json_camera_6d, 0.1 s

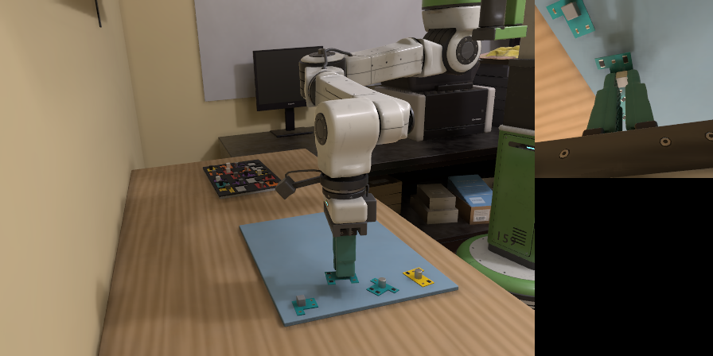R 121 138 681, 6 95 31, -2 -31 95, 11. Base. Camera 404, -6 -95 -32
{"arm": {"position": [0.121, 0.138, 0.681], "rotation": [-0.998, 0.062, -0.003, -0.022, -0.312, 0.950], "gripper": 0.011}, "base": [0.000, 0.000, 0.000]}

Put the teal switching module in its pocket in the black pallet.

{"arm": {"position": [0.113, 0.120, 0.704], "rotation": [-0.987, 0.007, 0.162, 0.151, -0.319, 0.936], "gripper": 0.007}, "base": [0.000, 0.000, 0.000]}
